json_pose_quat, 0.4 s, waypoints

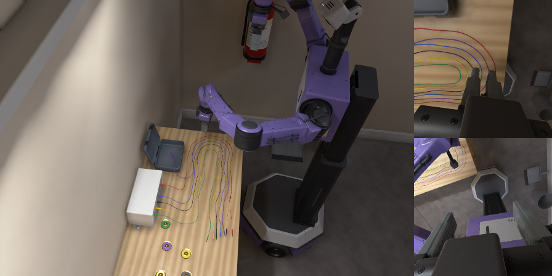R 356 43 523, 0 0 -100, 0 -100 0, 94. L 509 157 87, 2 0 -100, -5 -100 0, 14. Base. Camera 290 1276 1333, 12 -64 -76, -97 -24 5
{"right": {"position": [0.356, 0.043, 0.523], "rotation": [0.000, -1.000, 0.000, 0.001], "gripper": 0.094}, "left": {"position": [0.509, 0.157, 0.087], "rotation": [0.002, -1.000, 0.025, -0.010], "gripper": 0.014}, "base": [0.000, 0.000, 0.000]}

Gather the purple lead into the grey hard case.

{"left": {"position": [0.478, 0.142, 0.062], "rotation": [-0.001, -1.000, 0.031, -0.001]}}
